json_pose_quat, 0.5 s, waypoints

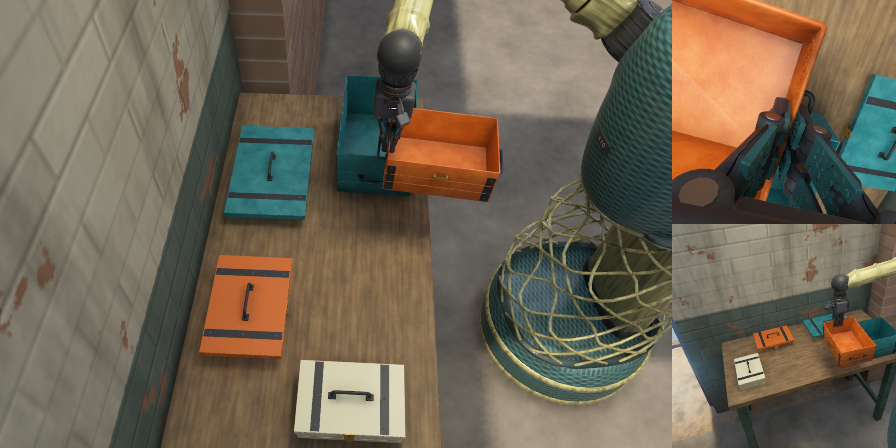R 683 -44 265, 1 -1 -100, 97 -24 2, 3. Camera 902 853 1191, -6 -59 -81, -99 11 0
{"arm": {"position": [0.683, -0.044, 0.265], "rotation": [0.008, 0.788, 0.615, 0.002], "gripper": 0.003}}

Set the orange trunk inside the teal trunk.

{"arm": {"position": [0.687, -0.080, 0.267], "rotation": [-0.002, 0.579, 0.815, -0.009], "gripper": 0.000}}
